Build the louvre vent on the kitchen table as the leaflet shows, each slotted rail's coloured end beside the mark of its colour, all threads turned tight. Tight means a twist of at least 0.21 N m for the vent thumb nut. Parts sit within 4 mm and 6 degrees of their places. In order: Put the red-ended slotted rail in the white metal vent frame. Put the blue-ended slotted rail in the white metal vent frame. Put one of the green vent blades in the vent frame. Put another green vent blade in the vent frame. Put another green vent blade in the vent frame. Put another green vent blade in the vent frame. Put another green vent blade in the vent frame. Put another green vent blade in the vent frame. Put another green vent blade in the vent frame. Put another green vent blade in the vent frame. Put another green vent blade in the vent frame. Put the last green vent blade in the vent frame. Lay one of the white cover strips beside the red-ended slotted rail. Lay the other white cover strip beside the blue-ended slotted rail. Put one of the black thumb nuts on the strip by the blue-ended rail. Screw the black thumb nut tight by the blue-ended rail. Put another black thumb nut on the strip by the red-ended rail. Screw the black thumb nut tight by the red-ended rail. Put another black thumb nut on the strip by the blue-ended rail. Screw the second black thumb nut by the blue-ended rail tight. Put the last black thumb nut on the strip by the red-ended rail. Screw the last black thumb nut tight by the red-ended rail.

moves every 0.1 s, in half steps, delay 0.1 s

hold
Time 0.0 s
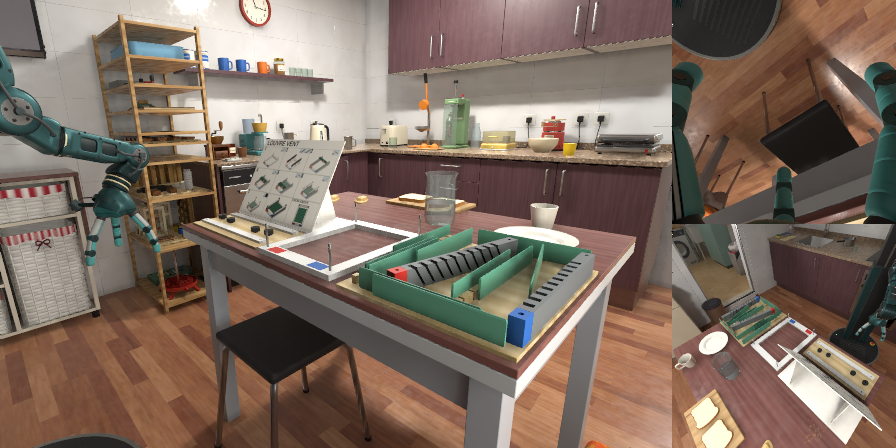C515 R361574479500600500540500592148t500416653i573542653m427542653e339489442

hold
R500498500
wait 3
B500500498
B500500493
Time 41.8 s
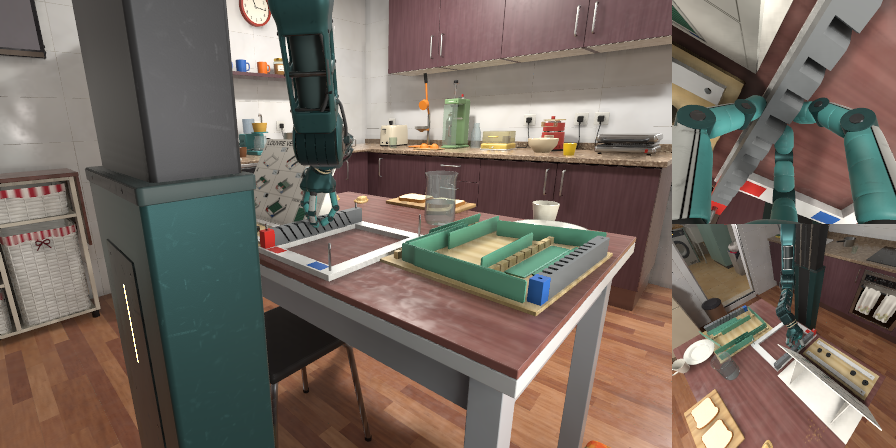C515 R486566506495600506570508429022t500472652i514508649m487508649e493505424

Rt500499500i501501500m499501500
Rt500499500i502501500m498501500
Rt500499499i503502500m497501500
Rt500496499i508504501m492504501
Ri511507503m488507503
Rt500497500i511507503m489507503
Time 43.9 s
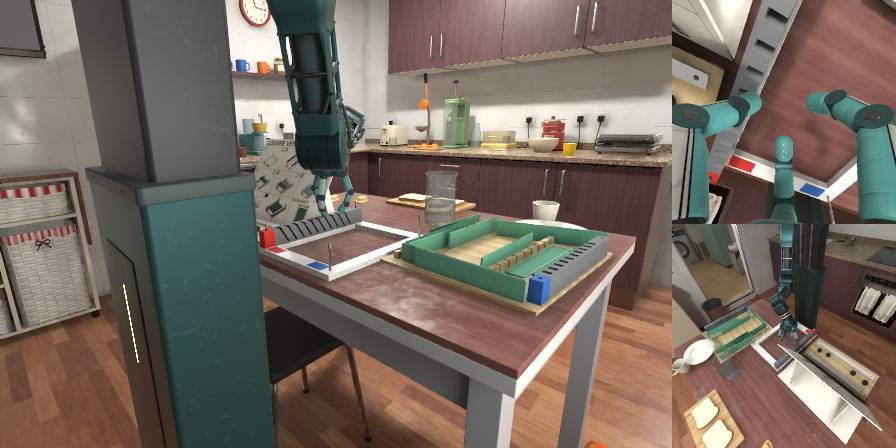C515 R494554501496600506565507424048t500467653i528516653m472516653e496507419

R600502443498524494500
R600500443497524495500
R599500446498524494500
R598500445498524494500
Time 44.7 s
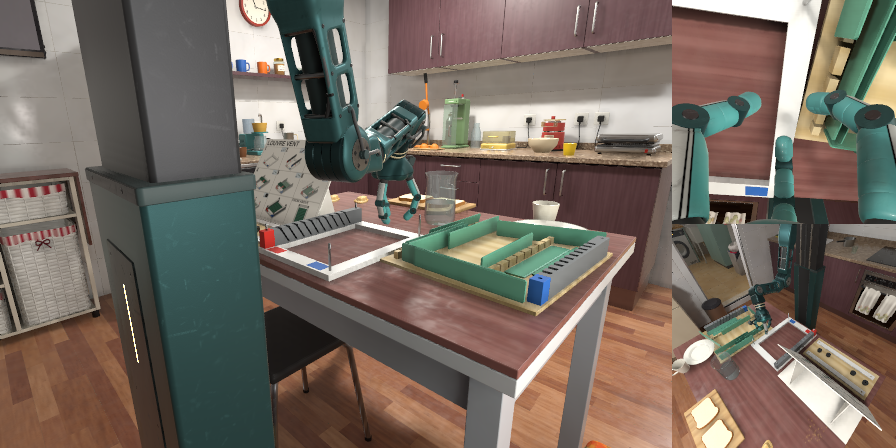C515 R538555477505600504534502406048t500467653i528516653m472516653e502510406

R599500446497524495500
R601500445497524495500
R599500446497524495500
R598500445497524495500
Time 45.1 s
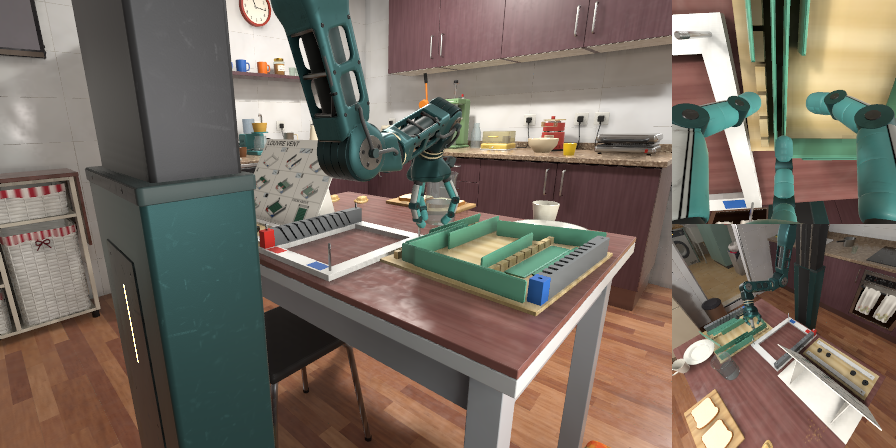C515 R558555466508600501518499402048t500467653i528516653m472516653e508509405

R599500446497524495500
R599500446495524496500
R598500445495524496500
R598500445495524496500
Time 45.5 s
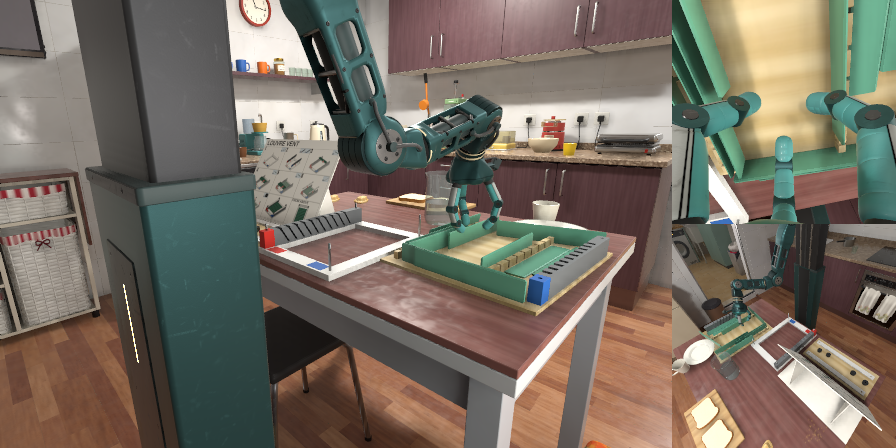C515 R578555455510599497501497400048t500467653i528516653m472516653e517507405

R600500444497524495500
R599498446497524495500
R599498446495524496500
R597500447495524496500
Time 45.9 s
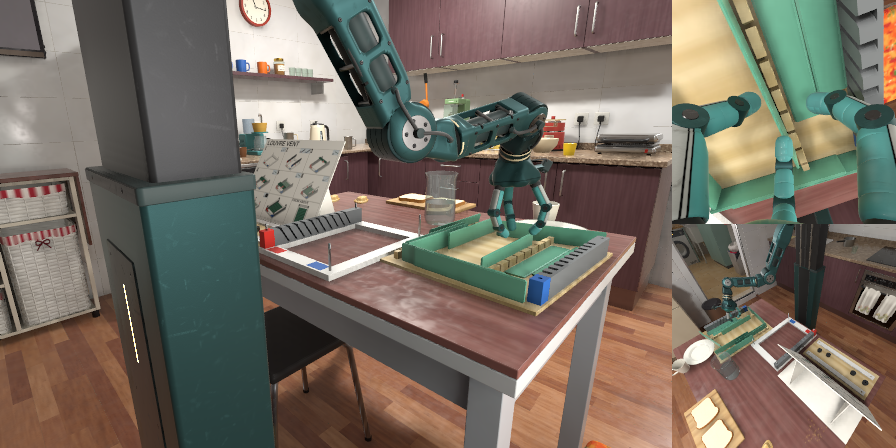C515 R599555443511599492483494402048t500467653i528516653m472516653e529502405

R591508449495522496500
R577518457496518498500
R548528471499512498500
R521532488
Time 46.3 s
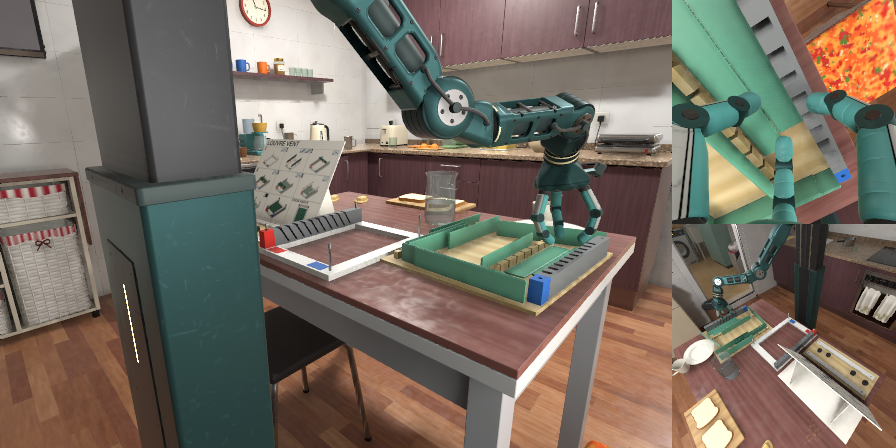C515 R617557433511599487468491406048t500467653i528516653m472516653e542492405

R503522498
R501506502
R498500501499500498500
hold
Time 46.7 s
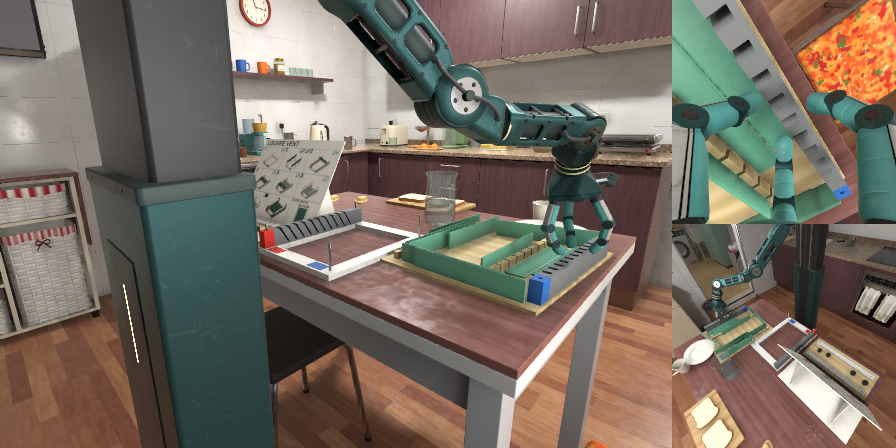C515 R620561431511599487466492406048t500467653i528516653m472516653e546490405

hold
R501516502
R501530502
R499536503
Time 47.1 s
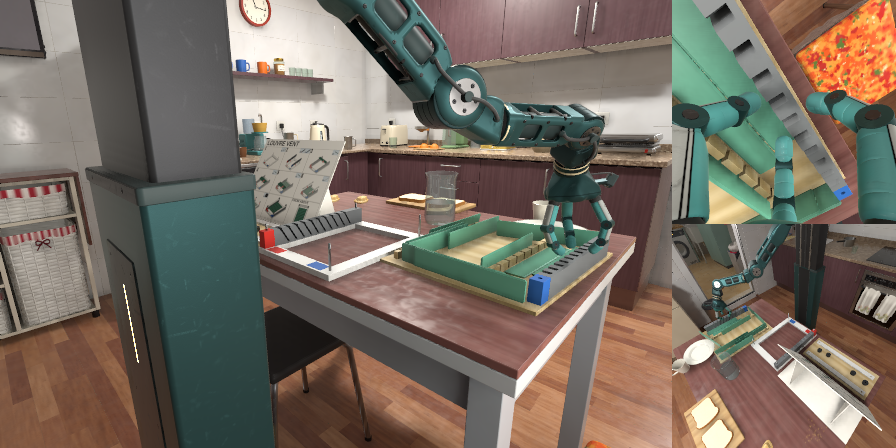C515 R620561431512598486466491406048t500467653i528516653m472516653e545490405

R500534500
R500522500
hold
hold
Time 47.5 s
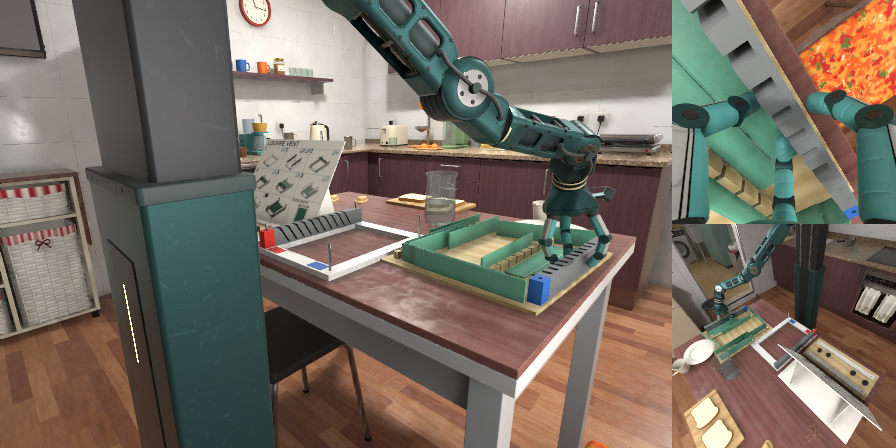C515 R620568432511598486466491406048t500467653i528516653m472516653e548487406

Rt500504500i497499500m503498500
Rt500509500i493496500m508495500
Rt500510500i492495500m508495500
Rt500507498i491495497m509495497
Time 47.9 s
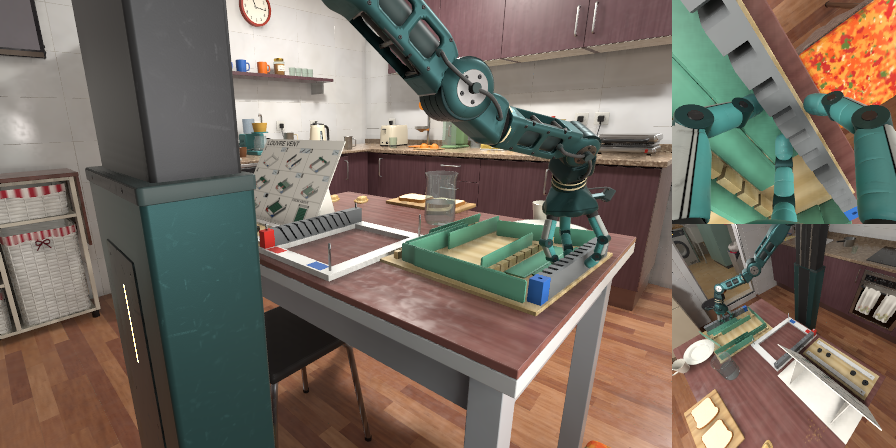C515 R620568432512598486466491406038t500473653i524514653m476514653e548487406

Rt500514494i482490491m518490491
Rt500520490i474485485m525486485
Rt500515493i479488489m518489490
Ri477487488m518490490
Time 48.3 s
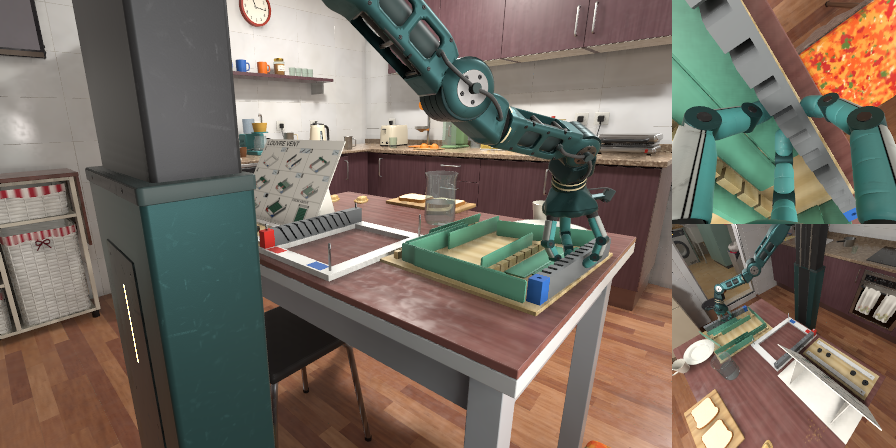C515 R620569432511598486466491406026t500482650i522513652m483510651e548487406

Rt500508496i478487488m516491490
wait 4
R501498502
hold
Ri477487488m517491491
hold
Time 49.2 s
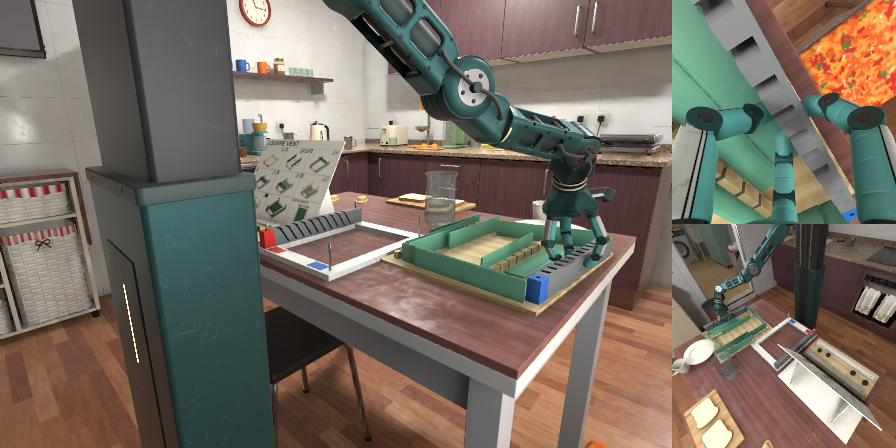C515 R620569432511598486466491406026t500483650i522513652m483510651e548487406

Ri477488488m517492491
R500494500i477488488m517492491
R500482500i477488488m517492491
R499468498t500507497i477488488m517492491
R500444500i477488488m517492491
R497424499t500508496i475487487m519491489
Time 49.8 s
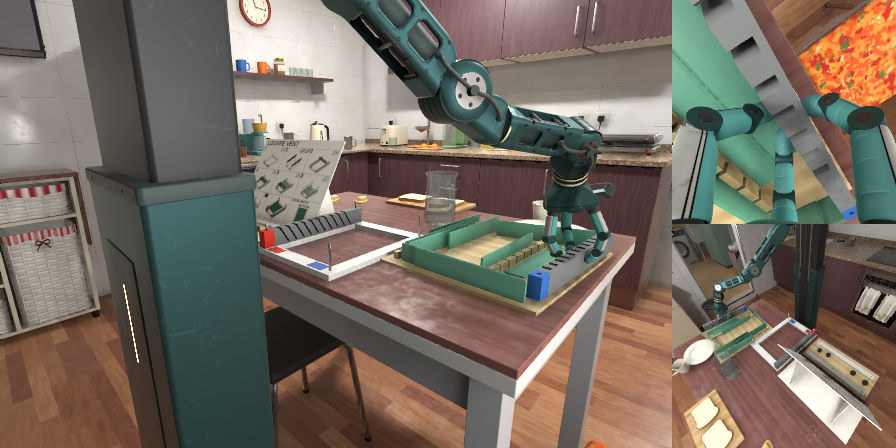C515 R621565432512598487466491406026t500483650i523513652m483510651e547489405

R489412505t500511494i473486484m522490487
R471418510501498502500t500513493i470484482m524489485
R439446525502498503500t500514493i469483481m525488484
R408476536i469483480m525488483
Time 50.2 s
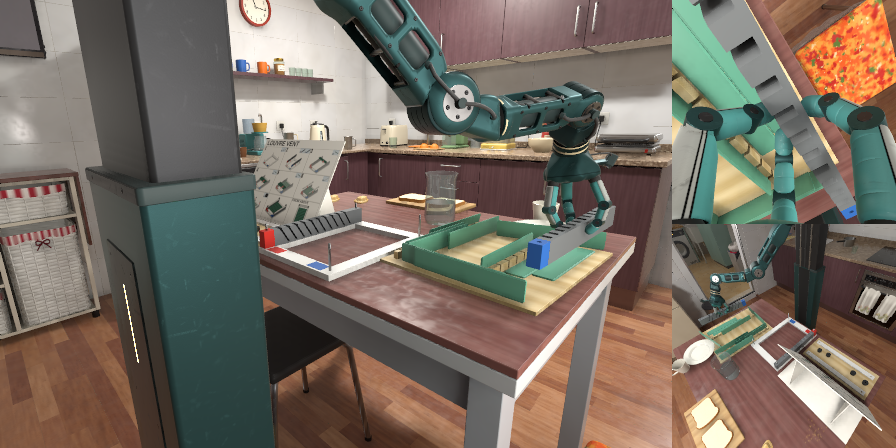C515 R618549433512598487466492406025t500483649i522513652m483510651e542493404

R390494544501498504500t500512494i469484482m525488484
R386496547503498505500i469484481m525488483
R388496546503498505500i469484481m526489483
R390498544i469484481m526489483
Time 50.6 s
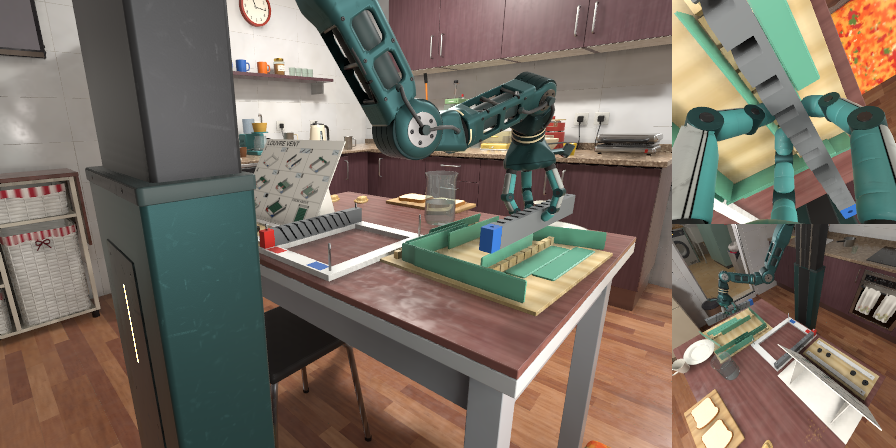C515 R598546441510599489468493406024t500484649i523513652m483510651e527502405

R393498545501498504500i469484481m526489483
R390498544502498506500i469484481m526489483
R390496544503498505500i469485481m526489483
R390496544503498505500i469485481m526490483
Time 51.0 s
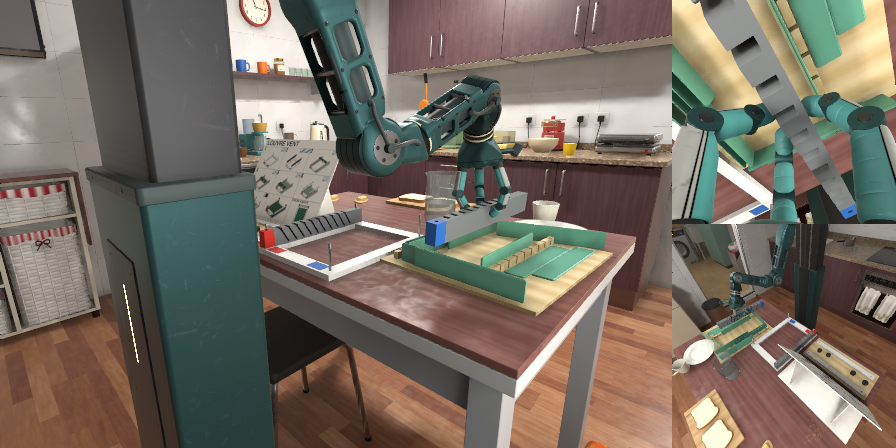C515 R575546450508599491469494405024t500484649i523513652m483510651e513508404

R390496544503498505500i469485481m526490483
R390496544503498505500i468485481m526490483
R391498543i468485481m526490483
R393498545502498503500i468485481m527490483
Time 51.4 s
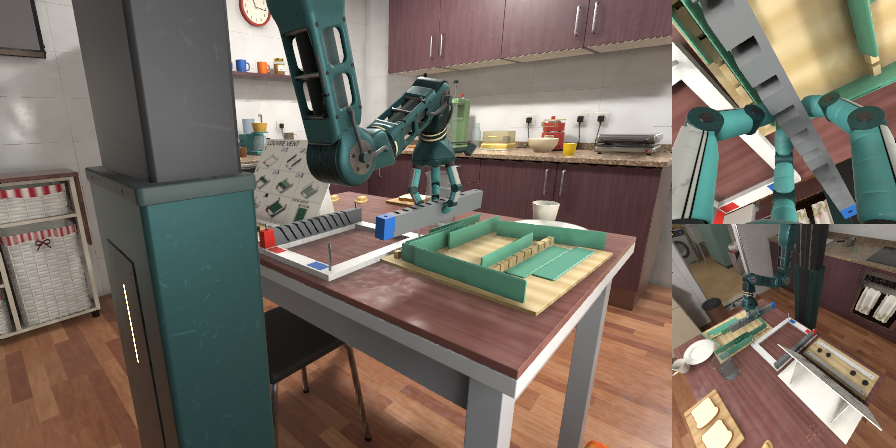C515 R553545459505600493471495405024t500484649i523513652m483510651e502511402

R396496543503498505500t500511495i468485481m527490483
R405498539503498505500i468485481m527490483
R435510525i468485481m527491483
R466522514i468485481m527491483
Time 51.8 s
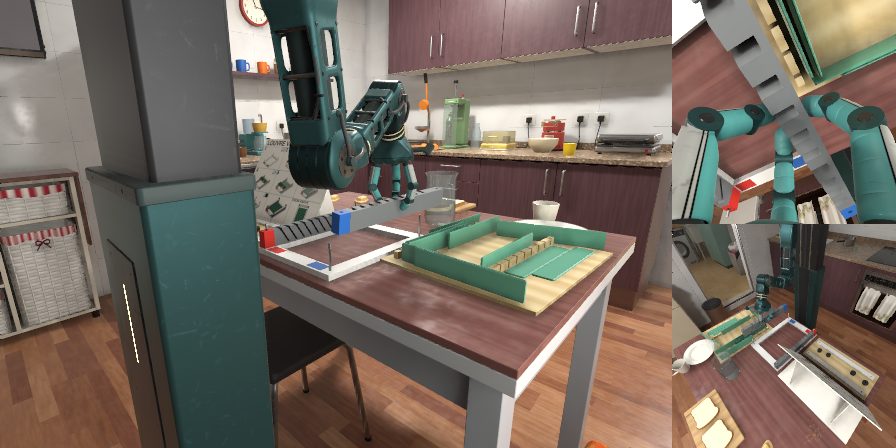C515 R531545467503600495472496404024t500484649i523513652m483510651e495512400

R489518505i468485481m527491483
Rt500510495i468485481m527491483
Ri468485481m527491483
Ri468485481m527491483
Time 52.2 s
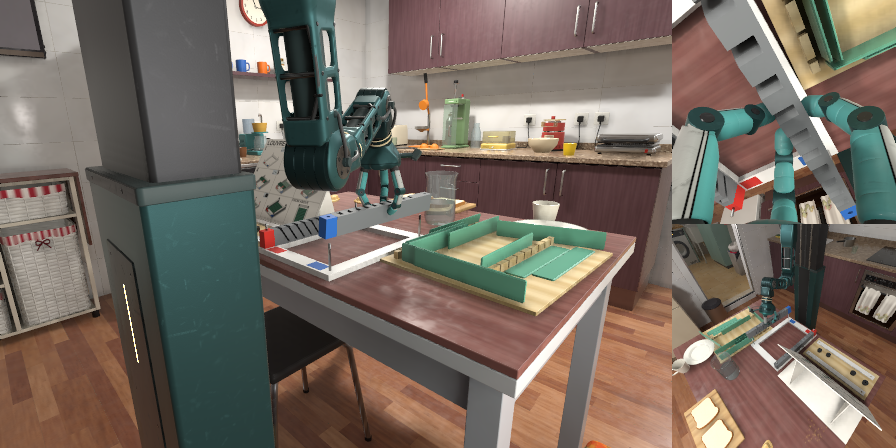C515 R527548469503600495472496404024t500484649i523513652m483510651e494512399

Ri468485481m527491483
Ri468485480m527491482
R499500498i468485480m527491482
Ri468485480m528491482
Ri468486480m528491482
Rt500509495i468486480m528491482
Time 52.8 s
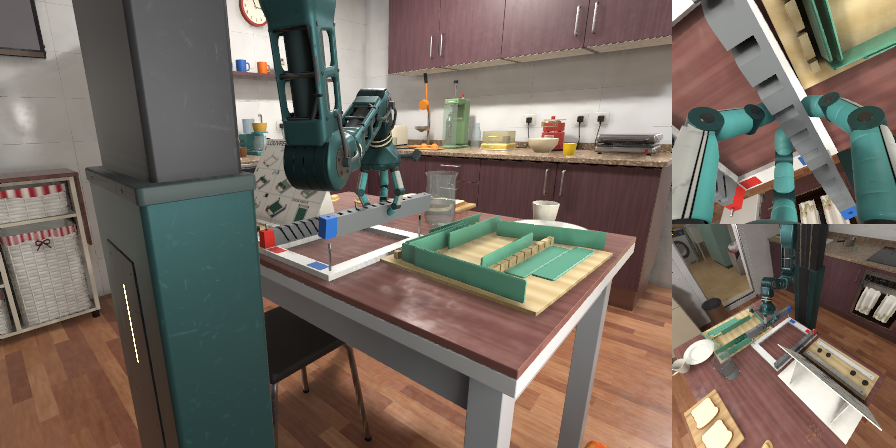C515 R527548469503600495472496404024t500484649i523513652m483510651e494513399

Ri468486480m528491482
Ri468486481m528491483
R500500500497498499500t500509496i468486481m528492482
R498502501495498496500i468486481m528492482
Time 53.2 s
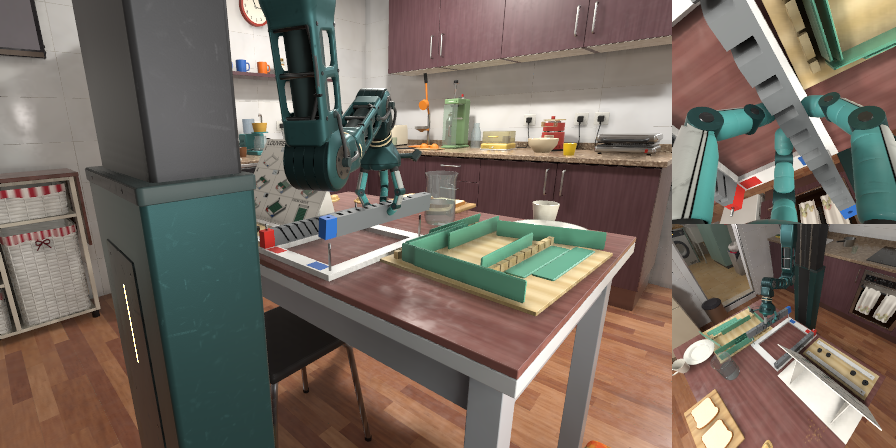C515 R527548469503600495472496404024t500484649i523513652m483510651e494513399

R496506501494498495500i468486481m528492482
R496508501493496493500i468486481m528492482
R496506501492496491500i468486481m528492482
R497506502492496491500i467486481m528492482
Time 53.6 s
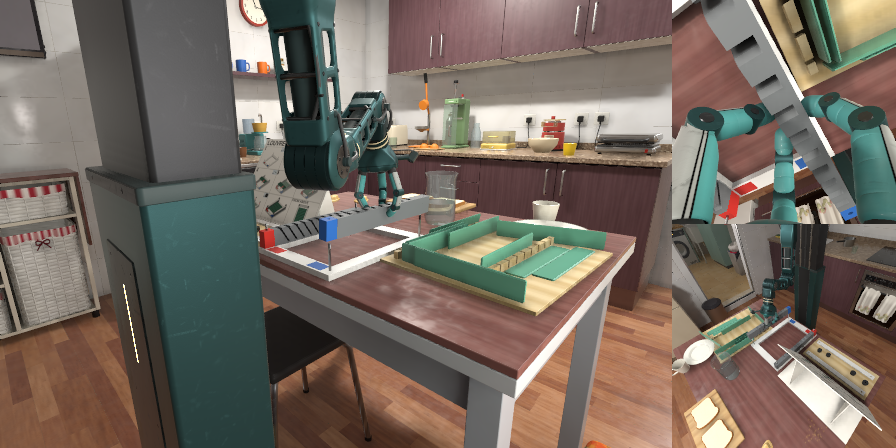C515 R526550469507599491474493404024t500484649i523513652m483510651e494512400

R498504501494498495500i467486481m528492482
Rt501508496i467486481m528492482
Ri467486480m528492482
Ri467486480m528492482
Ri467486481m528492482
R500500500i467486481m529492482
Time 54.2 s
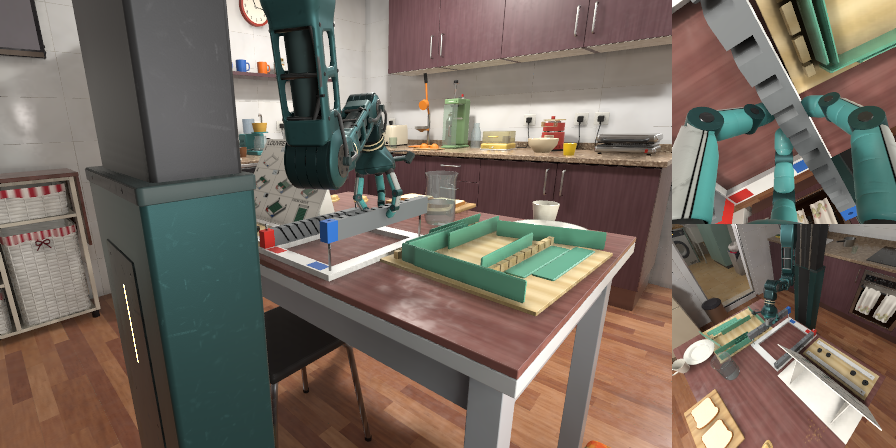C515 R526550469510599487475490404024t500484649i522513652m483510651e493512401

R499504498i467486481m529492482
R499506498i467486481m529492482
R499508498t501508497i467486481m529492482
R500508500i467486481m529492482
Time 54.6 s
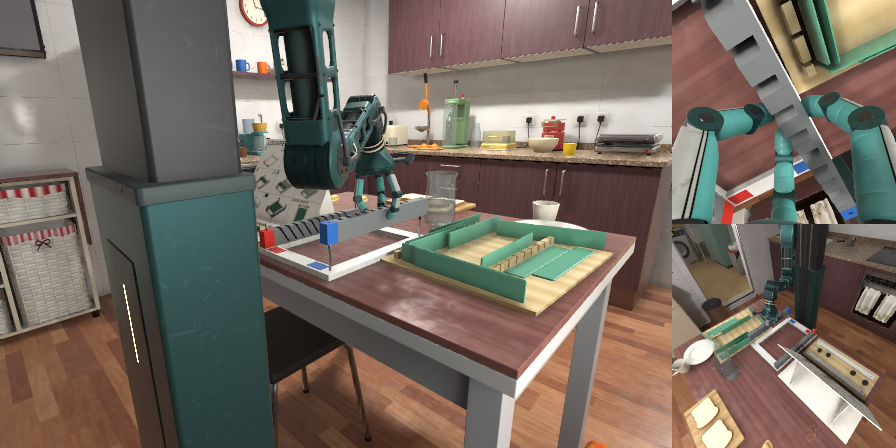C515 R526551469510599487475490404024t500484649i522513652m483510651e493512400

R500510500i467486481m529492482
R500510500t501508496i467486480m529493481
R500510500t501508496i467486480m529493481
R500508500i467486480m529493481
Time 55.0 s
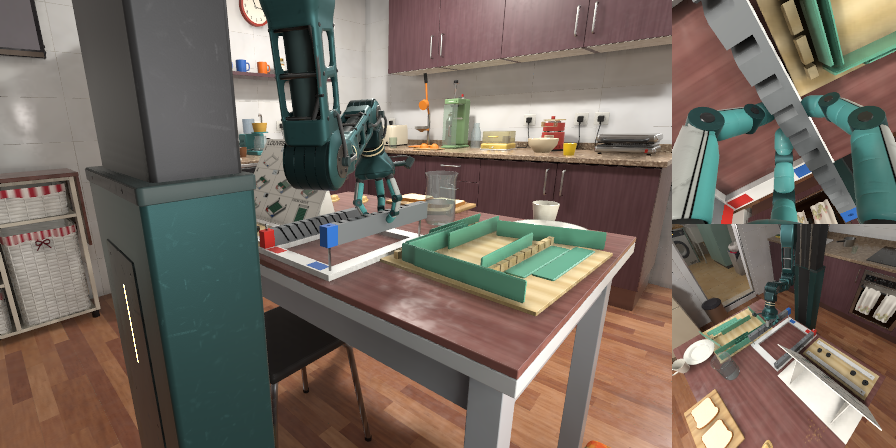C515 R526553469510599487475490404024t500483650i522513652m483510651e493512400

Ri467486481m529493482
R499502498t501507497i467486481m529493482
R500502500t501507497i467486481m529493482
R500502500t501507497i467486481m529493482
